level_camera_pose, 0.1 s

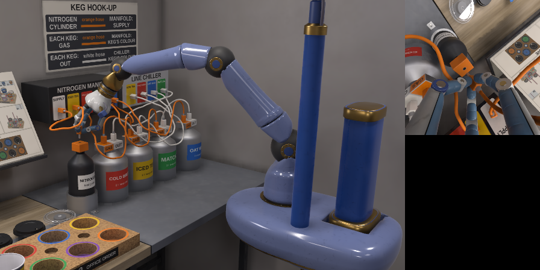R -398 415 1602, -56 82 6, -82 -57 12, 9, tips 0 -10 144, 13 4 146, -13 5 145. Base. Camera 702, 1 26 97, 100 -2 0
R401604651444582506418443512009t500500500i500500500m500500500 B500500500

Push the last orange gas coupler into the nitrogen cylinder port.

R401606651445584504417445513000t500509496i481493489m518492490
